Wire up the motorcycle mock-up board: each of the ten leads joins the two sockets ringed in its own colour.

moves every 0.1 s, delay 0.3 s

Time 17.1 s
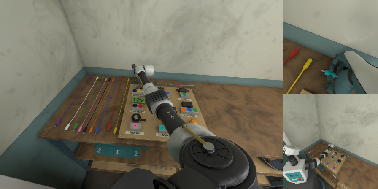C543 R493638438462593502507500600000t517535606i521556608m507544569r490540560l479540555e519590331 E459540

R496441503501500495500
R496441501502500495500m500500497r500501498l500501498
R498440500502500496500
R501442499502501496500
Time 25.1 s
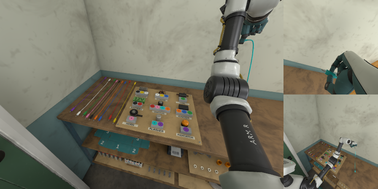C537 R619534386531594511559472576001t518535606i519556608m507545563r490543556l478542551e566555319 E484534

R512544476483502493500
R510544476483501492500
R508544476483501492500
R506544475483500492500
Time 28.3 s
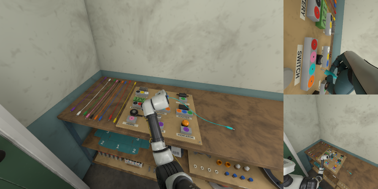C537 R541624387566567535456496590001t518534606i519556608m507545563r490543556l478542551e528628281 E484534

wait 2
R500498500
hold
R500498500
hold
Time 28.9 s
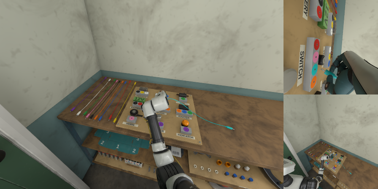C537 R541624387566567535456496590001t518534606i519556608m507545563r490543556l478542551e528628281 E484534

hold
hold
R504506500
R508512502
R506513501500499500500
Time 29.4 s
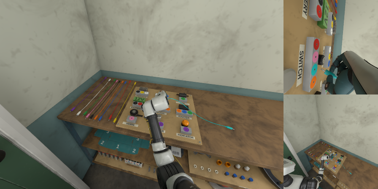C537 R541624388566567535456496590001t518534606i519556608m507545563r490543556l478542551e528628281 E484534

R501508500
R498503498
hold
R498500497
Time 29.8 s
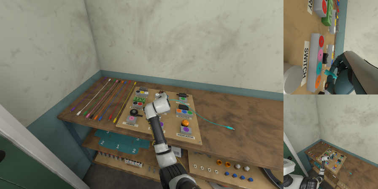C537 R543629389565567535456496589001t518535606i519556608m507545563r490543556l478542551e531629280 E484534

R498500496
R497499495
R497499495
R497499496
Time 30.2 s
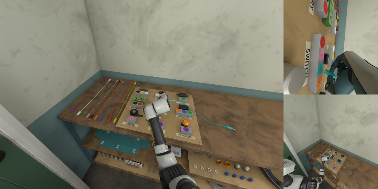C537 R543629388565567535456496589001t517535606i519556608m507545563r490543556l478542551e531629280 E484534

R498498496
R498498496
R497499495
R497499495
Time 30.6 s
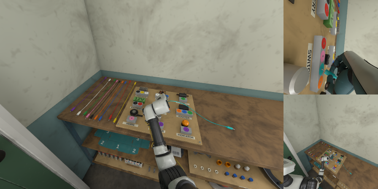C537 R542630387565567535456496589001t518535607i519556609m507545563r490543556l478542551e530630278 E484534

R497499494
R497499494
R496499495t500512493i504485488
R495500496
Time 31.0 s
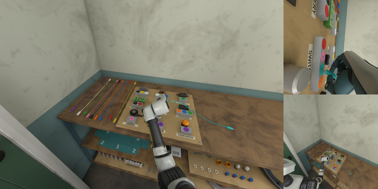C537 R541630386565567536456496590001t518535607i518557609m507545563r490543556l478542551e529630277 E484534

R493500497
R493501498
R493501498
hold
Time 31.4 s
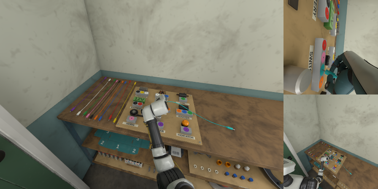C537 R540629385565567536456495590001t518535606i518558609m507545563r490543556l478542551e528630277 E484534

R497500499500500500500
R499500499
hold
Rt502516491i504482487
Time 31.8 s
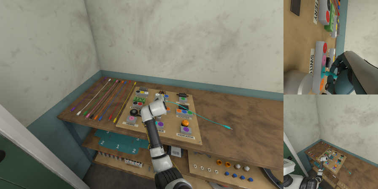C537 R538630385565567536456496590002t517534607i518557608m507545563r490543556l478542551e526630277 E484534

Rt504524484i506476480m500500501l501500501
Rt504526481i506474477
R500504499t505527481i507473477
R500507499m500500499
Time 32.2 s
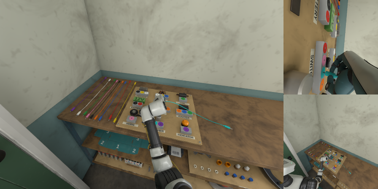C537 R538630385565567536456496590001t517535607i518557608m507545563r490543556l478542551e526630277 E484534

R499510498i507473476l500500499
R499512498
R501514498
R502515498
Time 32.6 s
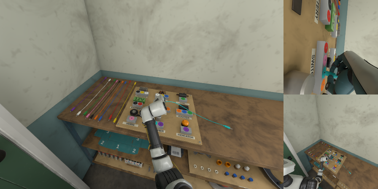C537 R539631386566566536456495590001t516535606i518557608m507545563r490543556l478542551e527630277 E484534

R500511498
R498511499t506525481i507471477
R498512498
R498513496
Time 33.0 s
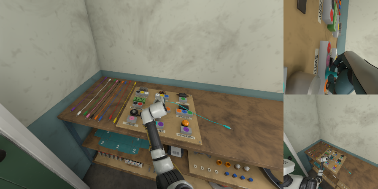C537 R539633386565566537456494589000t516537605i518559609m507545563r490543556l478542551e528631276 E484534

R499513497
R499512498
hold
hold
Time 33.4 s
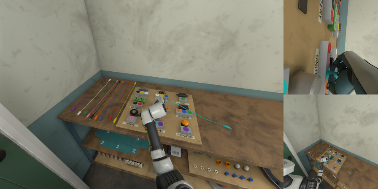C537 R539634386565566537456494589000t515537605i518560609m507545563r490543556l478542551e528631276 E484534

R498506498
R498500498
R498496498
R498494498
R498497498
R498500498
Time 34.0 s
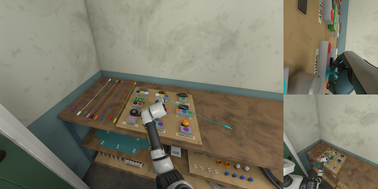C537 R539633385565567536456495590000t515537605i518559609m507545563r490543556l478542551e527631276 E484534

R498501498
hold
hold
Rt506524484i507472478m500500501l500500501
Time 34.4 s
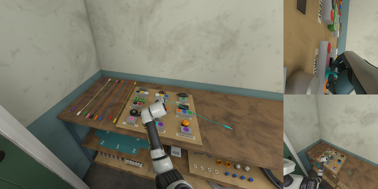C537 R539633385565567536456495590000t516537605i518559609m507545563r490543556l478542551e527631275 E484534

Rt503512492i503484488m500500504r500499502l501499503
R498499498t501493500i500505497m500499506r500499505l501497504
R497498497t499483501i498516498m500498508r500498505l501498507
R493493495t500480502i497518499m500499508r500499504
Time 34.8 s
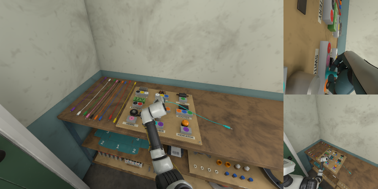C537 R539633385565567536456495590000t516537606i518559609m507545563r490543556l478542551e527630276 E484534

R491485494t500487501i498512500r500500503l500500504
R489476493t500496500i499503500r500500502
R487468493r500500502
R488462493r500500502
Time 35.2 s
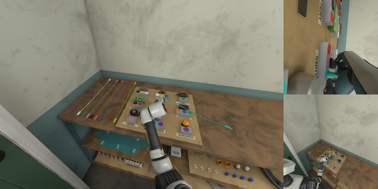C537 R537632384565567535456496590024t516520607i517575607m507543573r490541562l479539558e525630275 E484534

R490459494
R493458495r500499501
R495462496r500499501
R497476498
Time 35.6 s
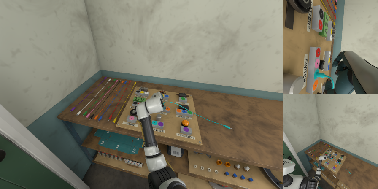C537 R532618382565567536456496589026t516518607i516576607m507543574r490541565l478539559e517626279 E484534

R499490499
hold
hold
R514501502498498505500t501505500i501495501
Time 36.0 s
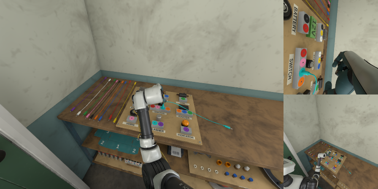C537 R531606381565567536456496590026t516518607i516576607m507543574r490540566l478539559e514622283 E484534

R529503505496497509500
R537503506495496511500i501495500
R535501503495495510500i500495500
R531500499494494509500
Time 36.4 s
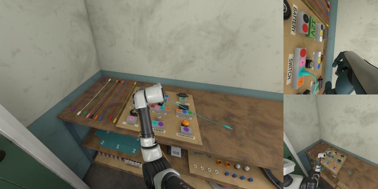C537 R535607382562570535454496589022t516521607i517573608m507543574r490540566l478539559e524623287 E484534

R528499495493494508500t500502500
R527499492491494507500t500503500
R527499489490494507500t500501500i500499500
R525499486488494506500t500502499i501496498m500500499r500500499
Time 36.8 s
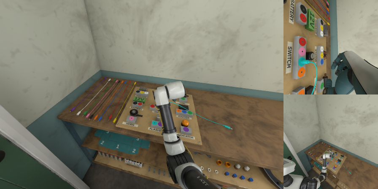C537 R550609383547582532448497585016t517524607i517567608m507543574r490540566l478539559e548622291 E484534

R524499482487493504500t500501500i500500499m500501500r500500501
R522499478486493503500i500501500
R521499476485493503500
R519498474484492502500
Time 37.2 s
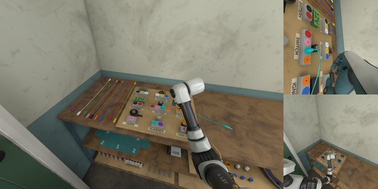C537 R559610378539589523441505581013t517527606i518565607m507543574r490540565l478539559e572615290 E484534

R518496473484492501500r500500499
R517494472484492501500
R515494473485493501500
R509496482491496500500
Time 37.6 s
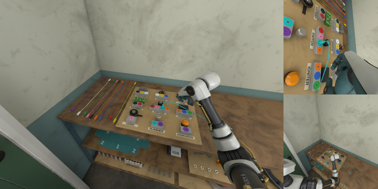C537 R570610366535594504431522569013t517527607i517567608m507544574r490540566l478539559e591603286 E484534

hold
hold
hold
hold
